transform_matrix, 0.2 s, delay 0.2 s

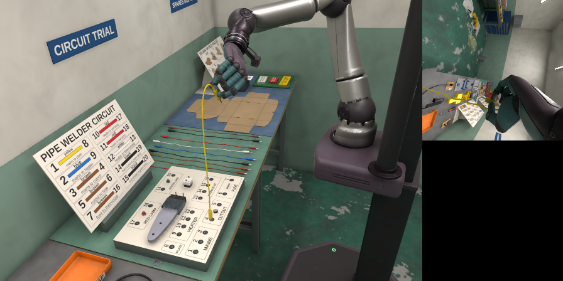R 337 423 1274, 41 71 -57, -86 50 0, 0, tips 18 35 107, 19 55 109, 7 45 66, -10 42 59, -22 41 53. Base. Camera -59 1083 1591, 46 -73 -50, -86 -50 -7
matrix: -0.291 -0.865 0.409 0.337 -0.495 0.502 0.709 0.423 -0.818 0.004 -0.575 1.274; gripper: 0.000; thumb: 0.018 0.035 0.107; index: 0.019 0.055 0.109; middle: 0.007 0.045 0.066; ring: -0.010 0.042 0.059; little: -0.022 0.041 0.053
base: 0.000 0.000 0.000

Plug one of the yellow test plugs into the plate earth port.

matrix: -0.291 -0.865 0.409 0.336 -0.495 0.502 0.710 0.422 -0.819 0.004 -0.574 1.274; thumb: 0.018 0.038 0.105; index: 0.019 0.050 0.106; ring: -0.011 0.042 0.058; little: -0.021 0.041 0.053
